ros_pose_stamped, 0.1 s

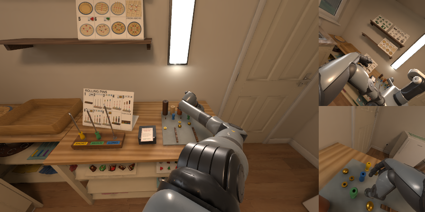R 181 -855 102, 22 -25 -94, -87 -49 -7, 22, tips 16 20 124, 26 73 125, 6 44 74, -13 40 67. L 169 294 632, -27 -93 -24, -96 28 -1, 96, tips 17 13 122, 29 -106 123, 6 -107 125, -18 -107 121. Base. Head -62 34. Camera 92 -79 662, 39 -73 -56, -88 -47 0
right_pose: {position: {x: 0.1809, y: -0.8551, z: 0.1018}, orientation: {x: 0.848, y: -0.502, z: 0.161, w: 0.054}}
right_gripper: {position: 0.0219}
right_thumb: {thumb_x: 0.0163, thumb_y: 0.0198, thumb_z: 0.1238}
right_index: {index_x: 0.0259, index_y: 0.0727, index_z: 0.1250}
right_middle: {middle_x: 0.0056, middle_y: 0.0438, middle_z: 0.0744}
right_ring: {ring_x: -0.0131, ring_y: 0.0404, ring_z: 0.0667}
left_pose: {position: {x: 0.1691, y: 0.2942, z: 0.6323}, orientation: {x: 0.471, y: -0.631, z: 0.372, w: 0.491}}
left_gripper: {position: 0.0960}
left_thumb: {thumb_x: 0.0169, thumb_y: 0.0127, thumb_z: 0.1219}
left_index: {index_x: 0.0291, index_y: -0.1060, index_z: 0.1235}
left_middle: {middle_x: 0.0056, middle_y: -0.1069, middle_z: 0.1246}
left_ring: {ring_x: -0.0180, ring_y: -0.1070, ring_z: 0.1210}
base: {forward: 0.0000, left: 0.0000, turn_left: 0.000}
head: {pan: -1.082, tilt: 0.593}

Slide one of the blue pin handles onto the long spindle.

right_pose: {position: {x: 0.1584, y: -0.8698, z: 0.0945}, orientation: {x: 0.845, y: -0.506, z: 0.165, w: 0.056}}
right_gripper: {position: 0.0221}
right_thumb: {thumb_x: 0.0164, thumb_y: 0.0197, thumb_z: 0.1238}
right_index: {index_x: 0.0260, index_y: 0.0734, index_z: 0.1250}
right_middle: {middle_x: 0.0056, middle_y: 0.0438, middle_z: 0.0745}
right_ring: {ring_x: -0.0132, ring_y: 0.0404, ring_z: 0.0668}
left_pose: {position: {x: 0.1692, y: 0.2943, z: 0.6322}, orientation: {x: 0.471, y: -0.631, z: 0.372, w: 0.491}}
left_thumb: {thumb_x: 0.0168, thumb_y: 0.0126, thumb_z: 0.1220}
base: {forward: 0.0000, left: -0.0001, turn_left: 0.000}
head: {pan: -1.080, tilt: 0.594}
